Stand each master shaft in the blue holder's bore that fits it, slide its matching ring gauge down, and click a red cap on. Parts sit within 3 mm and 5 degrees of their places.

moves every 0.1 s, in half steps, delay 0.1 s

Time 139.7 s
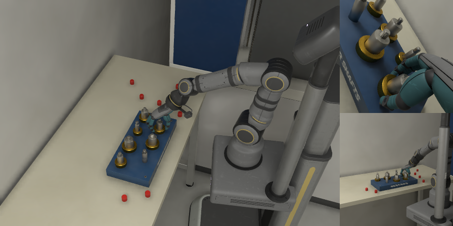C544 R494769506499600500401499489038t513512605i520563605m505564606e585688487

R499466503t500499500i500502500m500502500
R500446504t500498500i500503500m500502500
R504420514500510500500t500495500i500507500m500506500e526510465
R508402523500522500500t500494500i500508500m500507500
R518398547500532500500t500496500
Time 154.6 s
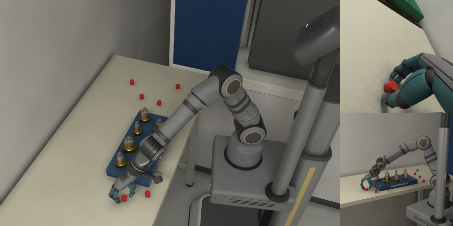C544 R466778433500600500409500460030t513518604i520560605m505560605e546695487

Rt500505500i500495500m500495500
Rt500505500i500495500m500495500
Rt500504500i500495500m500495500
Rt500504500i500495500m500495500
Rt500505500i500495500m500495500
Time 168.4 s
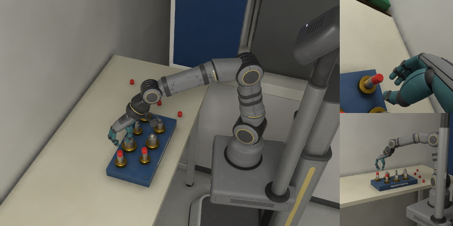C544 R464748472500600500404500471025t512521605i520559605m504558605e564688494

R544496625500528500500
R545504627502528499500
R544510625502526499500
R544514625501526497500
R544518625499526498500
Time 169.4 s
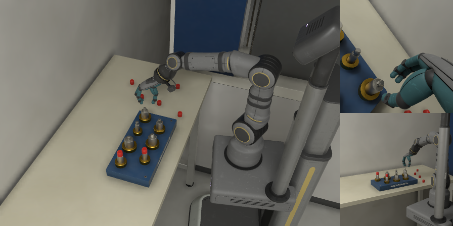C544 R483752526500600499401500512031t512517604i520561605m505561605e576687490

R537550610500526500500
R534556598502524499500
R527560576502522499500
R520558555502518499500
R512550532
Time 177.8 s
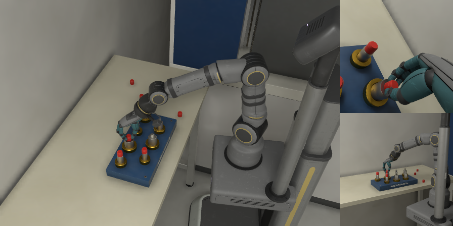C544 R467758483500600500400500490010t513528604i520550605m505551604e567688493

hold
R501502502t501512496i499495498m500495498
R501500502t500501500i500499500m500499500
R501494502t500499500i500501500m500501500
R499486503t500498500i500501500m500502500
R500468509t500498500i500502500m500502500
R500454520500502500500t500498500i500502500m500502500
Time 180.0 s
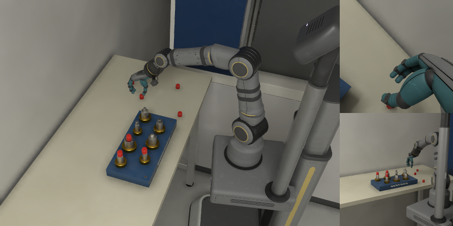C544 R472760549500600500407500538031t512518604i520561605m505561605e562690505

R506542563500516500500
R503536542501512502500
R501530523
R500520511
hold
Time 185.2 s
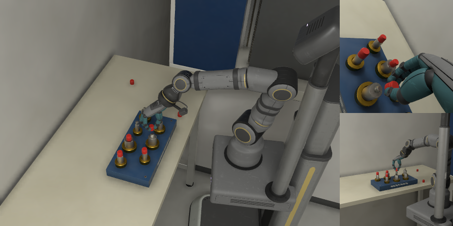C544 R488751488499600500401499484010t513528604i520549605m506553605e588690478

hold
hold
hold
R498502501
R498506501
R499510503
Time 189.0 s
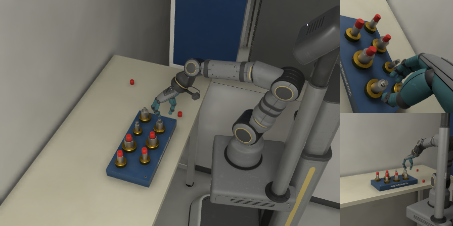C544 R500751509500600500401500483030t513518604i521561605m505561605e593691479

R553552606
R550554598i499500500
R545554587
R537552569
R528550553501500497500
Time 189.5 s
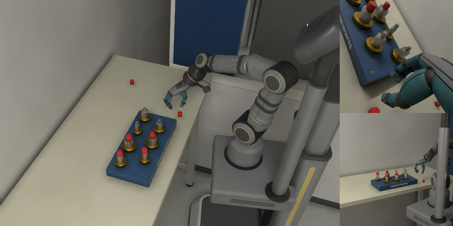C544 R511762530499600500402499482030t513518604i520561605m506561605e588689485

R517542534
R509534520
R503520507
hold
R498502501
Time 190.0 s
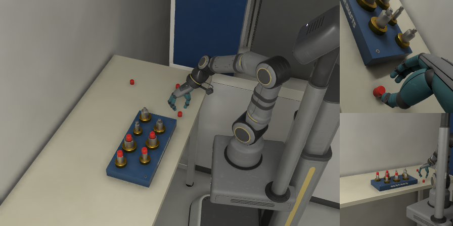C544 R514770536500600500402500482030t513518604i520561605m506561605e583688490

hold
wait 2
R500518500
R500534500
R500546500
R500542500
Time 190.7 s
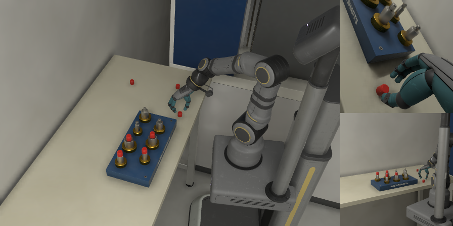C544 R514773536500600500402500482030t513518604i520561605m506561605e582687491

R499528498
R500514500
hold
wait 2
Rt500504500i500496500m500496500
hold
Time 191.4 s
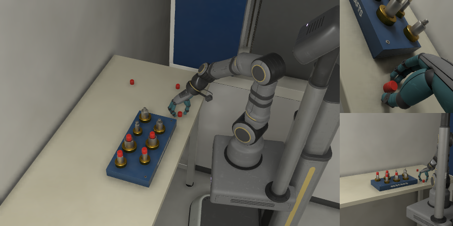C544 R514778536500600500402500482030t513518604i520561605m506561605e579687493

Rt500504500i500496500m500496500
Rt500504500i500496500m500496500
Rt500504500i500496500m500496500
Ri500496500m500496500
Rt500503500i500496500m500496500
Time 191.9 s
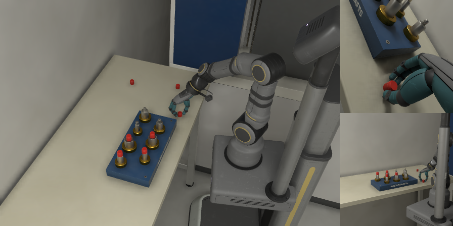C544 R514778536500600500402500482019t513524604i520555605m506555605e579687493

Rt500504500i500496500m500496500
Rt500499500i500496500m500500501
Rt500504499i500499499m500499499
Rt501512496i499496498m499495497
Rt502520493i499493497m499492496
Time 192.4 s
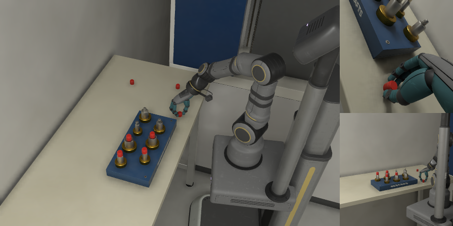C544 R514778536500600500402500482015t513524605i520551605m506552606e579687493

Rt501515495i499494498m500494497
Ri499493498m500494498
R495488498m500493498
R488466492
R471442478501500502500t500514495i499492497
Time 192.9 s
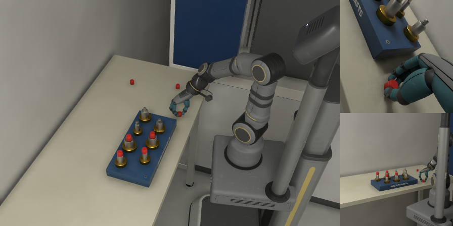C544 R514778536500600500402500482011t514528604i520551605m505552605e579687493

R449426459
R426424441t501515495m500492496
R412430429
R405440422t502517494i498492497m499491496
R401446419t502519493i498491497
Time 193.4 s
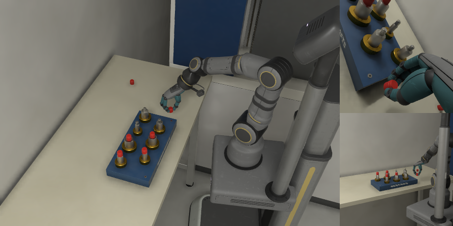C544 R503763527500600501402500482011t513527604i521551605m506551605e584688488

R401452419
R403458422
R412466429t501518493
R423474440
R440486452
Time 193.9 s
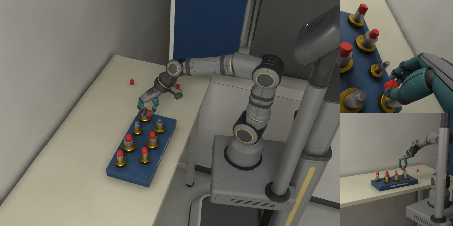C544 R482753509500600501402500482010t514528604i520551605m505551605e578687490

R457498466
R476504480
R488504492
hold
hold
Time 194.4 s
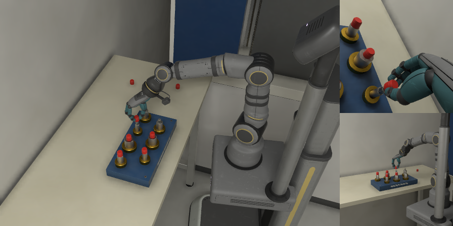C544 R473752502500600501402500482010t513528604i521551605m504551605e572687492

hold
R501502502
R503502503
R504504505
R503508503i497490496
R501510502
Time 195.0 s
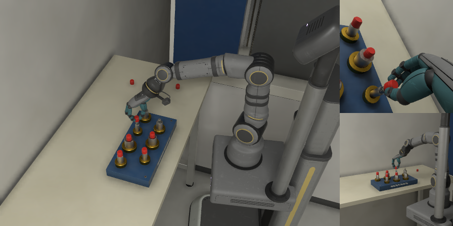C544 R473752502499600501402500482010t513528604i521551605m504551605e573687492

R500512500
R501512502
R499514503
R499514503
R498514501
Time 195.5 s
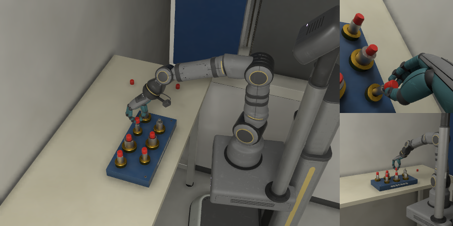C544 R474755502499600500402500482010t513528604i519551605m504551605e572687493

R500512500
R500512500
R500514500
R498514501
R499516503
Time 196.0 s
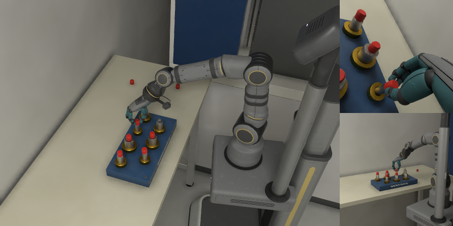C544 R473758502499600501402499482010t513528604i519551605m504551605e572687493

hold
R501514502
R498500501
hold
hold
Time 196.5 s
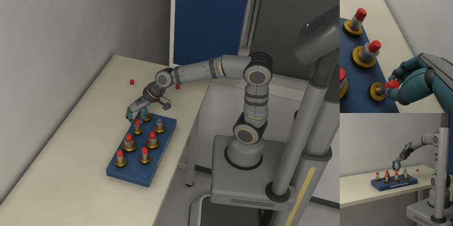C544 R473758502499600501402499482010t513528604i519551604m504551604e571687493

hold
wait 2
R503502501t500511496i499494498m500495498
R503500501t500502500i500499500m500499500
R501494502t500499500i500501500m500501500
R499486503t500499500i500502500m500502500
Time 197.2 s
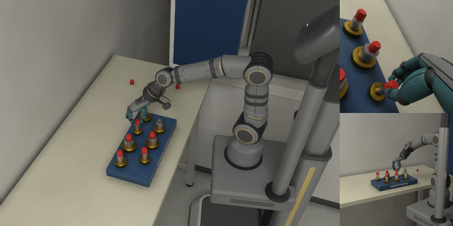C544 R474758502499600501402499482012t513526604i519552605m504551605e572687493

R497472514t500499500i500502500m500502500
R495462533t500498500i500502500m500503500
R489466566499508498500t500493500i500507500m500507500
R485478596499516498500m501507500
R482492619500524500500t500494500
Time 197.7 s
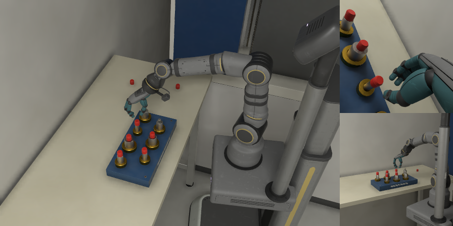C544 R472752509500600500401500484022t513522604i519557605m504557605e571687494

R481502626500526500500
R480510629500528500500i501501500
R480516629500528500500m500501500
R482520628501526502500
R482524628501526502500
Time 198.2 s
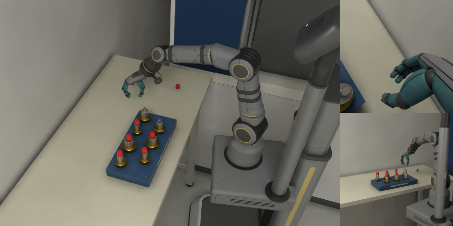C544 R468753537500600500400500504030t513518604i520561605m505561605e562689501

R481526626501526502500
R481528626500528500500
R480530624500528500500
R482532624502526499500
R483534616503526501500
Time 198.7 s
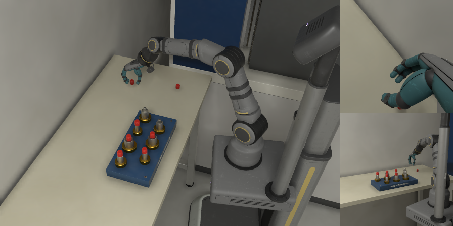C544 R464759564500600499403501524031t513518604i520561605m505561605e551695513

R483536606503524501500
R486538589501520502500
R488538568501516502500
R493534544501510502500
R496528526
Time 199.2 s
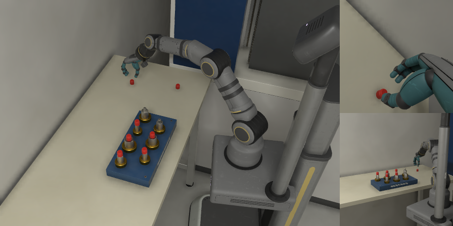C544 R461767585500600499408500539031t513518604i520561605m505561605e542705524

R497518512
R500508504500502500500
hold
hold
hold
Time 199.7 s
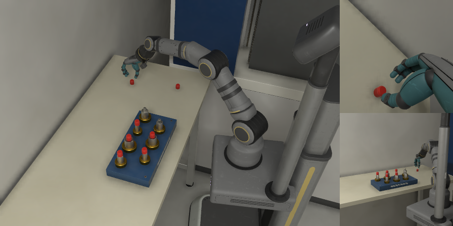C544 R461770587500600500409500541031t513518604i520561605m505561605e541708526

R499516498
R499534498502500499500
R499546498
R499542498
R500528500
hold
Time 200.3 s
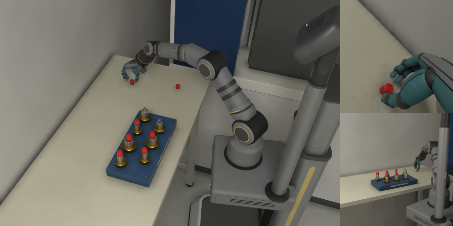C544 R461776587500600500409500541031t513518604i520561605m505561605e540709526

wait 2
Rt500502500i500498500m500498500
Rt500504500i500496500m500496500
Rt500504500m500496500
Rt500504500i500496500m500496500
Rt500503500i500496500m500496500
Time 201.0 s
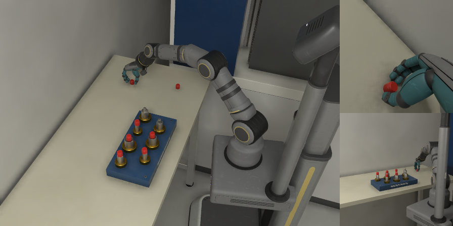C544 R461778587500600500409500541025t513521604i520558605m505558605e540709527

Rt500503500m500496500
Rt500503500i500496500m500496500
Rt500503500i500496500m500496500
Rt500503500m500496500
Rt500502500i500496500m500498500
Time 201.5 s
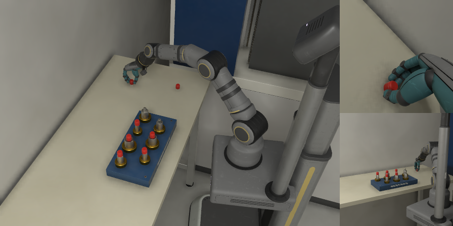C544 R461778587500600500409500541015t513525604i520552605m505553605e540709527

Rt500499500i500496500m500501500
Rt500501500i499500500m500499500
Rt501509498i499498499m500495498
Rt502518495i498495498m500491497
Rt501516495m500493497
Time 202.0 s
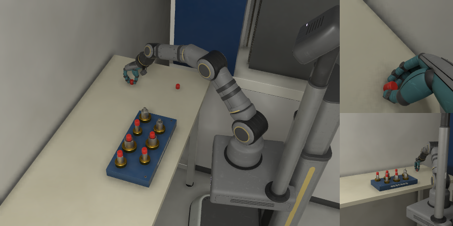C544 R461778587500600500409500541014t513525605i520550605m505551605e540709527

Rt501515495i499493498m500492497
R501498497i499492497
R508490479t501515495m499491496
R516480458t501516495m499491496
R530468428500496500500t501516494
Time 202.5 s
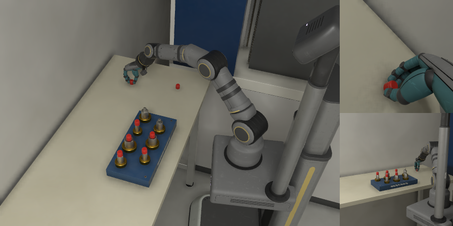C544 R461778586500600500409500541011t513527604i520550605m505551605e540708526

R538458407500494500500t501517494
R544450391500492500500t501518493i498492497m500490496
R545448384498492501500t501520492i498490496m500489495
R546446386497492499500
R546448386497492499500
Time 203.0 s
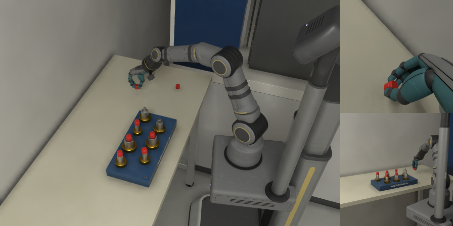C544 R469769567499600501407499537010t513527604i520550605m505551605e552695513

R546448386499492498500
R546448386499492498500
R545450384499492498500
R545452384499492498500
R547454383499490498500
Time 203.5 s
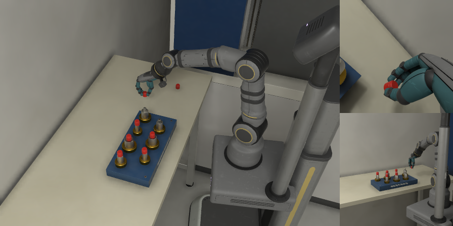C544 R479758542499600501405499532010t513527604i520550605m505551605e569688497

R547456383499492498500
R546464386497492499500
R542474392497492499500
R536492408
R529506426499494498500
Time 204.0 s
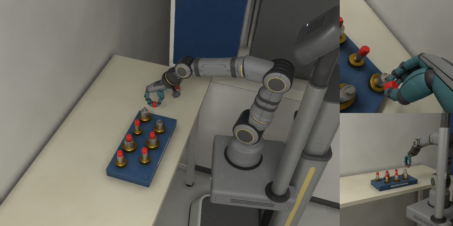C544 R490749517499600501403499526010t513527604i520550605m505551605e588689485

R519520453
R510524474
R502518490
hold
hold
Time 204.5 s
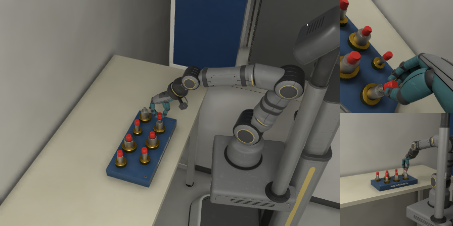C544 R494752506499600501403499524010t513528604i520550605m505551605e595691482

hold
R500500500
R500504500
R500508500
R499510503
R499512503
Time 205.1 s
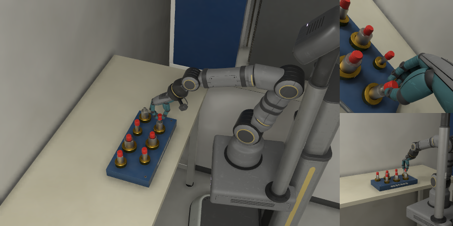C544 R494753506499600500403499524010t513528604i520550605m505551605e595691482

R499512503
R498512501
R498512501
R498512501
R498512501
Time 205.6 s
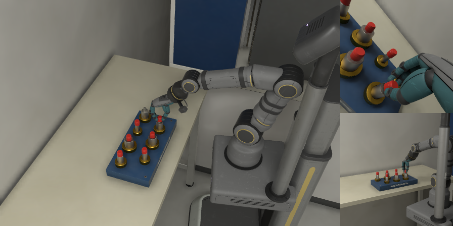C544 R494756506499600500403499524010t513528604i520550605m505551605e594691482

R498512501
R498510501
R501510502
R501514502
R501516502
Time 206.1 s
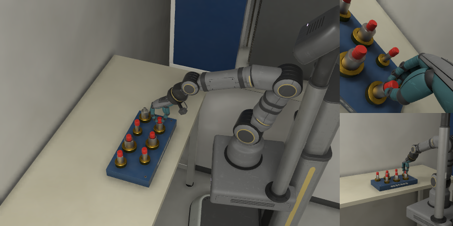C544 R494758506499600501403499524010t513528604i520549605m505551605e593690483

hold
R498500501500500500500i498492497m499488494
R498500501499500498500
hold
hold
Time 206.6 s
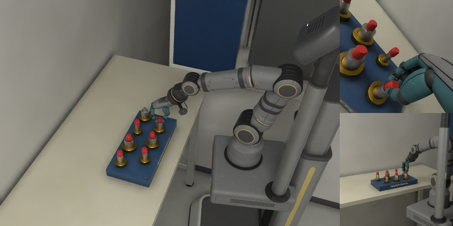C544 R494758506499600501403499523010t513528604i520549605m504551605e593690483

hold
hold
R501500502499500498500t501517494m501490496
R501498502t500508498i499497499m501495498
R501494502t500499500i500501500m499500500
R500488504m499501500
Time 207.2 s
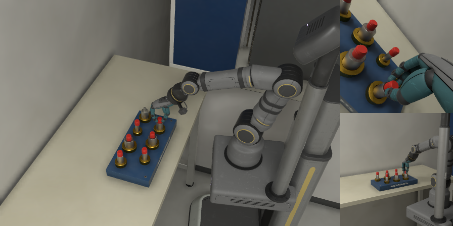C544 R494758506500600500403500523011t513527604i520550605m504551605e593690483

R503490523t500499500i500501500m499502500
R510496548t500499500i500502500m500502500
R517504580500510500500t500497500i500503500m500504500
R524508605500520500500t500492500i500508500m501508500
R528510619500528500500t500493500
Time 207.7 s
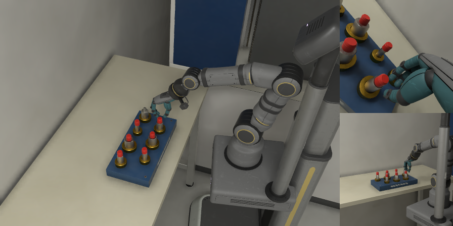C544 R496756513500600500403500525016t513524604i520553605m503554605e593690484

R530512624499530498500m502505500
R531512626499532498500
R529512627502532499500
R529512627502532499500
R529512627502532499500
